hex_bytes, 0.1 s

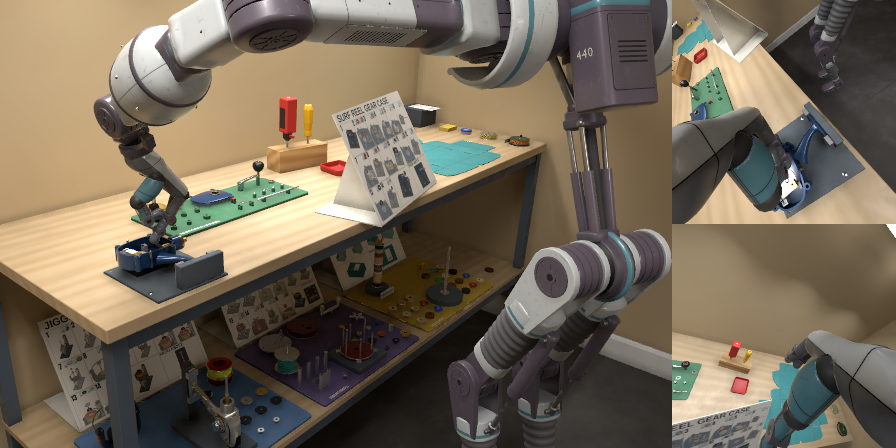R 165 17 1769, 0 100 0, -43 0 90, 119, tips 21 -14 152, 30 130 154, 6 130 155. L -352 499 1172, -25 93 -27, -64 -37 -68, 0, tips 29 -54 100, 25 -62 154, 8 -54 93. Base. Camera 584, 1 37 93, 100 -3 0

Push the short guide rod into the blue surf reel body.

8008008008008008000008008008008008008008008008007FF7F97F27CE8077E8FFF800800800800800800800800800800800800
